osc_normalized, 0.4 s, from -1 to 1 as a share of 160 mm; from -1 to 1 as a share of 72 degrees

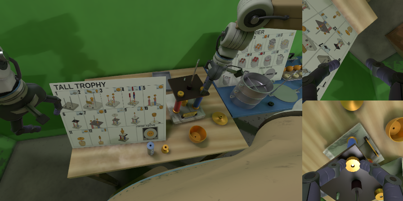R 319 -423 177, 6 7 -100, -59 81 2, 20, tips 0 -18 145, 0 18 146. L 395 139 270, 18 10 -98, -50 87 -1, 45, tips 0 31 146, 0 -30 146. Base. Camera 85 -38 624, 52 -28 -81, -48 -88 0

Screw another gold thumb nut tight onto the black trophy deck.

[0.004, 0.002, 0.000, 0.042, 0.044, -0.677, 0.92, 0.000, 0.000, 0.000, 0.000, 0.000, 0.000, 0.000, 0.000, 0.000, 0.000, 0.000, 0.000, 0.28, 0.000, 0.000, 0.000, 0.000, 0.000, 0.000, 0.000, 0.000, 0.000]
